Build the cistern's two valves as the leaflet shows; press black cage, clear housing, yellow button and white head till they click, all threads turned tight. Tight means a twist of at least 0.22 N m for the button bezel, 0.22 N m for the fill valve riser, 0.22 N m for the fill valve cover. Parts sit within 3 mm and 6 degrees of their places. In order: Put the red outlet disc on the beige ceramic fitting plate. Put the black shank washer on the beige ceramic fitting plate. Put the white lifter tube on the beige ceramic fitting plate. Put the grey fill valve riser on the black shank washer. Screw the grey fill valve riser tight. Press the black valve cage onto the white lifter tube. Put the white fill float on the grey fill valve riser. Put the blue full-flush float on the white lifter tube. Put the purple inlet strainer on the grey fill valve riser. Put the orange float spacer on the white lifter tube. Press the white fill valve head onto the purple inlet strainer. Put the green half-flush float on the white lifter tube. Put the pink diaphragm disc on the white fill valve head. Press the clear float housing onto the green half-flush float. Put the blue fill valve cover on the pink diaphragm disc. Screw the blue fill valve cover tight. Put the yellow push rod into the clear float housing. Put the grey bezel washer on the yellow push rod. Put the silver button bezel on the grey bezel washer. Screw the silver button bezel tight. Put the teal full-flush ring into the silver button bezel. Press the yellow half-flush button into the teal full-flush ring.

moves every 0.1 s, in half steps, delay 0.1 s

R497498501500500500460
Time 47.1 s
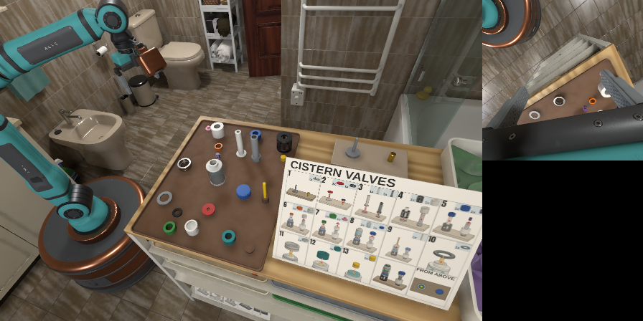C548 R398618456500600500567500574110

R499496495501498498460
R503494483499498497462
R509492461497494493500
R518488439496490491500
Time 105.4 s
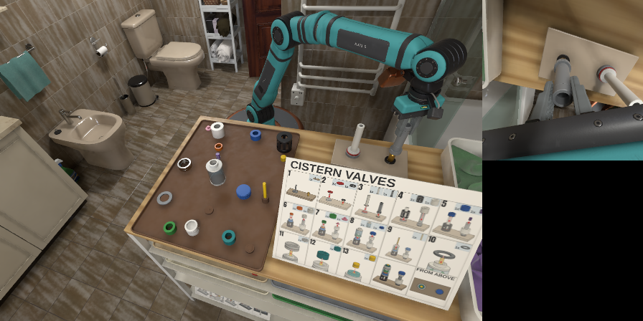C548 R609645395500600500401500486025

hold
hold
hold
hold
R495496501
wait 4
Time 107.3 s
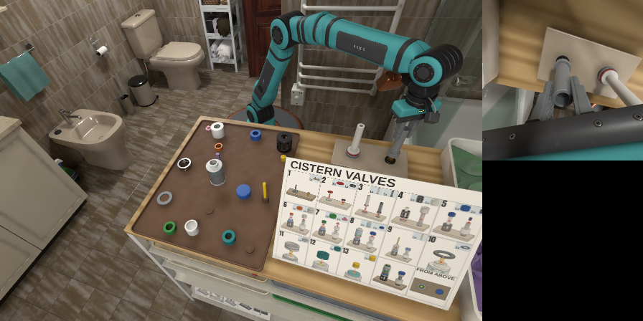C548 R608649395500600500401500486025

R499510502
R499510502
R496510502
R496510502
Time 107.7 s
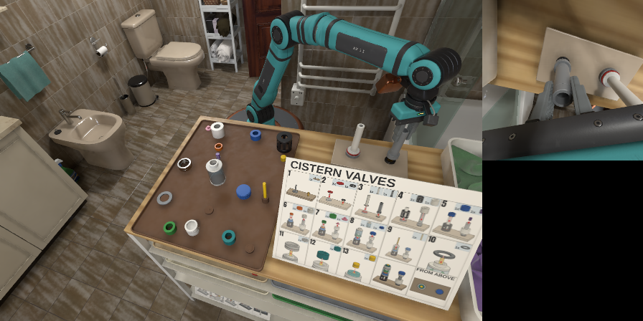C548 R608651395500600500401500486025

R496508502
R499508502
R499506502
hold
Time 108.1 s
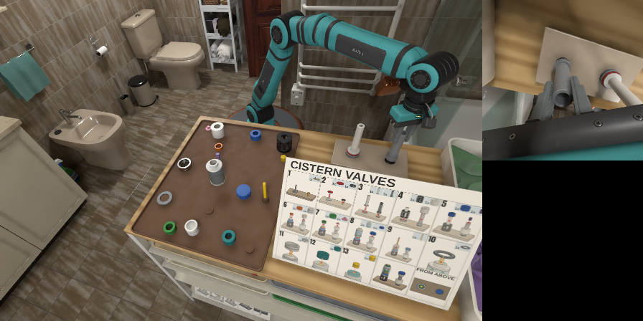C548 R608653395500600500401500486025

R497496501
hold
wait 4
R497498501500546500500
R499500502500592500500
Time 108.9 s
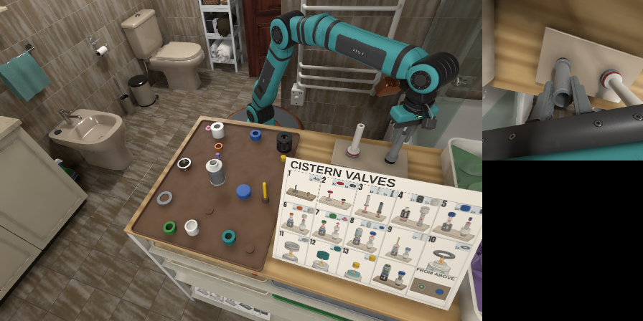C548 R608653395500600500401500486025

R499500502500628500500
R496500502500638500500
R496500502500640500500
R496500502500642500500
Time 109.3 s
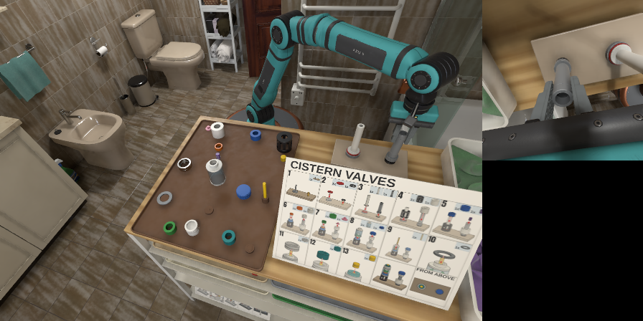C548 R608653395500600500411500546025

R496500502500642500500
R498500503500642500500
R498500503500642500500
R498500503500642500500
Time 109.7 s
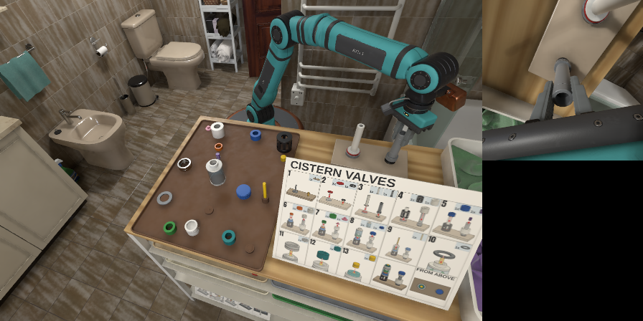C548 R608653395500600500485500599025

R499500502500642500500
R499500502500642500500
R499500502500640500500
R499500502500640500500
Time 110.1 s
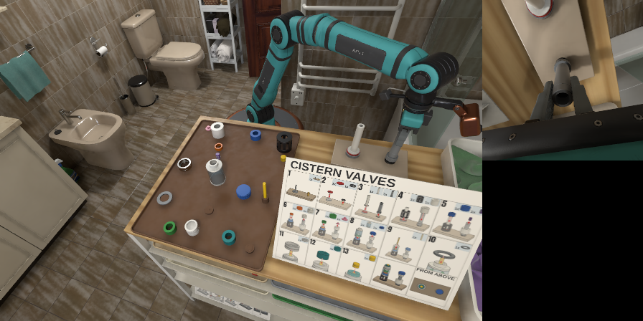C548 R608653395500600500564500577025

R499500502500640500500
R499500502500642500500
R499500502500642500500
R499500502500642500500
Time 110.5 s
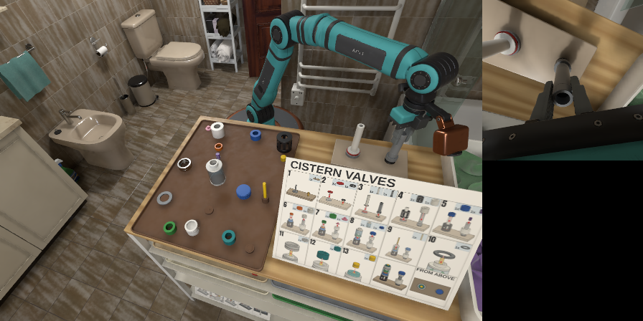C548 R608653395500600500599500515025

R499500502500642500500
R499500502500642500500
R499500502500642500500
R499500502500640500500
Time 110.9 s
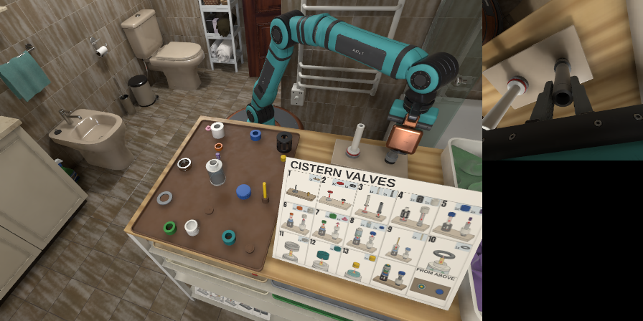C548 R608653395500600500570500429025

R499500502500640500500
R497500501500640500500
R497500501500642500500
R497500501500634500500
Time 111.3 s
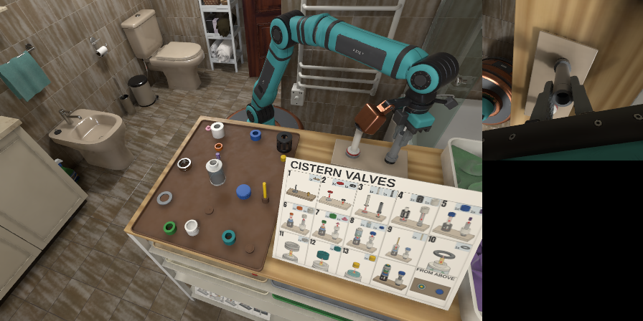C548 R608653395500600500505500400025

R497498501500596500500
hold
hold
R499498502500504500510
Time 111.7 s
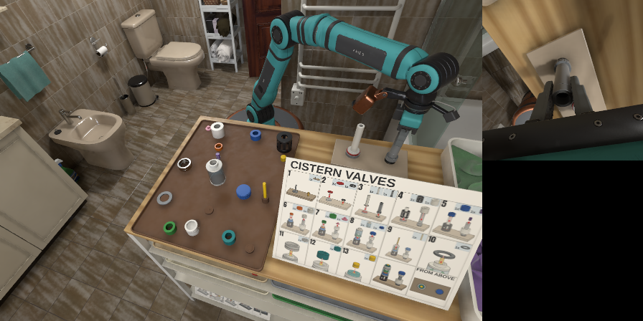C548 R608653395500600500446500416025

R499498502500502500509
hold
hold
R496496502
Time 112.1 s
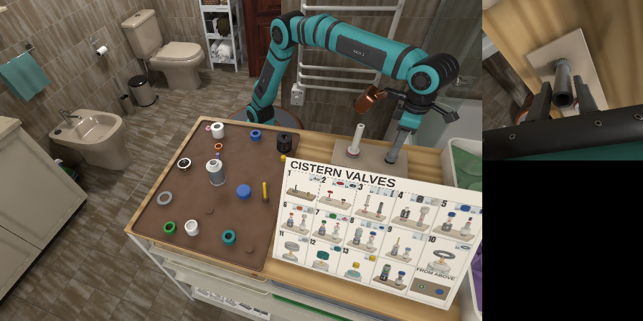C548 R608653395500600500445500417034

hold
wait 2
R499496502500492500500
R498496503500452500500
R498496503500408500500
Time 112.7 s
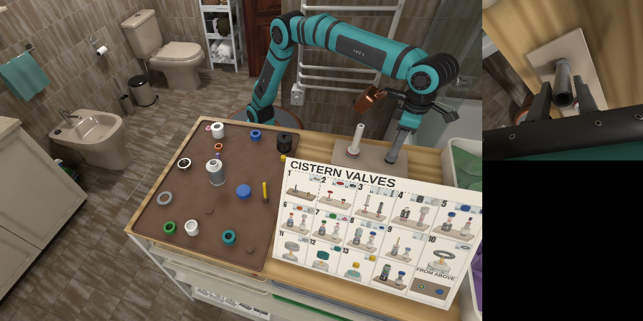C548 R608653395500600500451500413034

R496494502498374499500
R497494501498362499500
R497494501498360499500
R499494502500360500500
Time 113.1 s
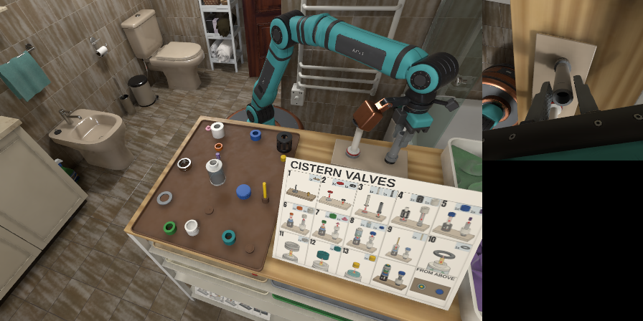C548 R608653395500600500525500403034

R498494503500360500500
R498494503500358500500
R496494502498358499500
R497494501498360499500
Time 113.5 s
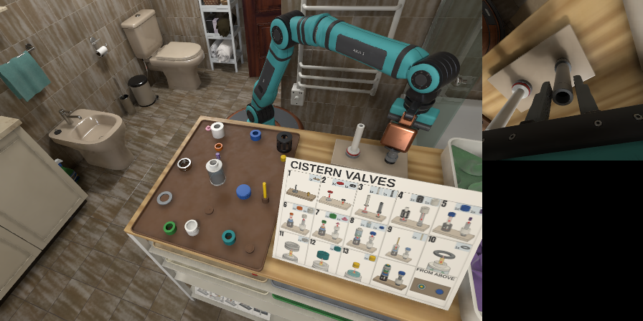C548 R608652395500600501589501454034

R497494501498360499500
R499494502500360500500
R499496502500360500500
R499496502501360498500
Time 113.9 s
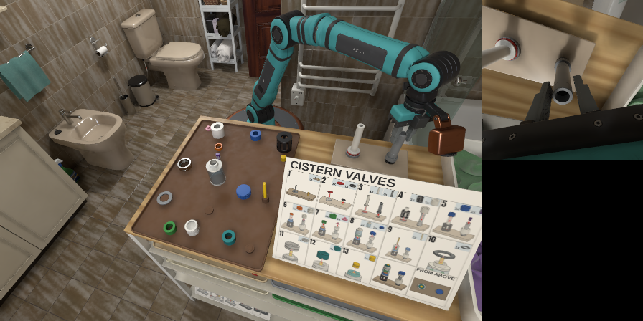C548 R608652395499600500594501535034

R496494502501360498500
R496494502501358498500
R496494502501358498500
R497494501501358498500
